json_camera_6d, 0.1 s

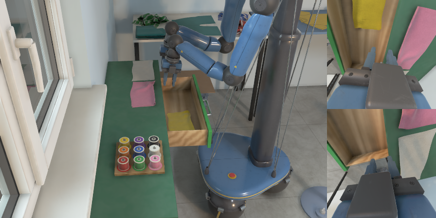R 17 -236 1937, -12 83 54, -99 -6 -12, 35. L 29 -134 1784, -13 84 53, -99 -7 -12, 34. Base. Camera 1682, 0 -83 -55
{"right": {"position": [0.017, -0.236, 1.937], "rotation": [0.066, 0.551, -0.832, -0.991, -0.063, -0.121], "gripper": 0.035}, "left": {"position": [0.029, -0.134, 1.784], "rotation": [0.059, 0.543, -0.838, -0.990, -0.074, -0.118], "gripper": 0.034}, "base": [0.000, 0.000, 0.000]}

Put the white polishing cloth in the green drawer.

{"right": {"position": [0.000, -0.262, 1.971], "rotation": [0.058, 0.558, -0.828, -0.992, -0.060, -0.109], "gripper": 0.035}, "left": {"position": [0.011, -0.162, 1.817], "rotation": [0.059, 0.549, -0.834, -0.992, -0.059, -0.109], "gripper": 0.034}, "base": [0.000, 0.000, 0.000]}
